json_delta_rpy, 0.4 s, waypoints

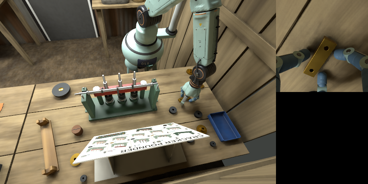R 410 147 16, 0 0 -100, 99 15 0, 46, tips 0 -31 147, 27 16 147, -27 16 147. Base. Camera 756 -238 685, -55 14 -82, 19 98 4

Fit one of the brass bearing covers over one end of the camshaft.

{"arm": {"position": {"x": 0.4, "y": -0.4, "z": -0.5}, "grip": 0.26, "thumb": {"thumb_x": 0.0, "thumb_y": 5.0, "thumb_z": 0.0}, "index": {"index_x": -4.0, "index_y": -3.0, "index_z": 0.0}, "middle": {"middle_x": 5.0, "middle_y": -3.0, "middle_z": 0.0}}}
